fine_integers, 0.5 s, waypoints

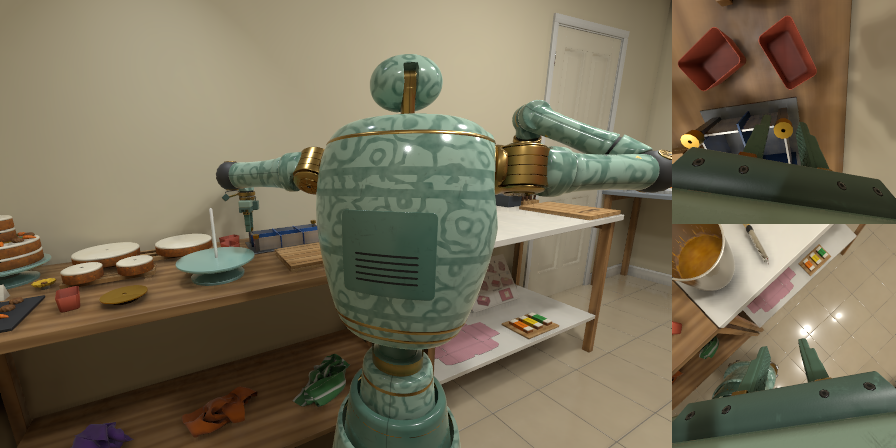R 409 -293 1110, 40 2 -91, 25 -96 9, 40. L 369 689 923, -1 0 -100, 91 40 -1, 36. Base. Camera -697 -114 1222, 91 35 -22, 35 -93 -3
40905,-29306,110987,30073,4094,6374,4043,36934,68927,92263,-17084,-26225,150,3628,0,0,0

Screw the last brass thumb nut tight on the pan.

40892,-29312,110994,30076,4093,6377,4043,36952,68861,92319,-18544,-25208,193,28,-2,-11,-3
